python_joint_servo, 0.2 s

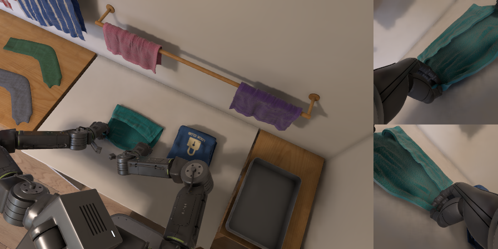R joints 78 -2 -117 96 34 -80 116, 439 100 812, 6 0 -100, 100 0 6, 1, tips 14 39 99, 17 53 104, 3 53 103, -11 55 102, -24 56 92. L joints 38 73 -74 122 16 -51 75, 438 285 812, 6 0 -100, -100 0 -6, 6, tips 14 -35 101, 17 -52 104, 4 -56 104, -11 -53 102, -24 -55 92. Torso joints 727. Base. Camera 118 -180 1999, 41 12 -90, 44 -90 8
right.servo_j([1.359, -0.032, -2.037, 1.672, 0.599, -1.400, 2.027])
right.gripper.move(0.001)
right.move_thumb(0.014, 0.039, 0.099)
right.move_index(0.017, 0.053, 0.104)
right.move_middle(0.003, 0.053, 0.103)
right.move_ring(-0.011, 0.055, 0.102)
right.move_little(-0.024, 0.056, 0.092)
left.servo_j([0.658, 1.272, -1.290, 2.130, 0.285, -0.886, 1.305])
left.gripper.move(0.006)
left.move_thumb(0.014, -0.035, 0.101)
left.move_index(0.017, -0.052, 0.104)
left.move_middle(0.004, -0.056, 0.104)
left.move_ring(-0.011, -0.053, 0.102)
left.move_little(-0.024, -0.055, 0.092)
torso.move(0.727)
base.move(0.000, 0.000, 0.000)

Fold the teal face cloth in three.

right.servo_j([1.356, -0.034, -2.036, 1.659, 0.601, -1.392, 2.020])
right.move_thumb(0.013, 0.037, 0.101)
right.move_index(0.017, 0.048, 0.104)
right.move_middle(0.003, 0.052, 0.104)
right.move_ring(-0.011, 0.050, 0.102)
right.move_little(-0.024, 0.052, 0.092)
left.servo_j([0.660, 1.265, -1.291, 2.116, 0.293, -0.880, 1.297])
left.gripper.move(0.019)
left.move_thumb(0.013, -0.022, 0.104)
left.move_index(0.017, -0.056, 0.105)
left.move_middle(0.004, -0.056, 0.105)
left.move_ring(-0.011, -0.055, 0.102)
left.move_little(-0.023, -0.058, 0.092)
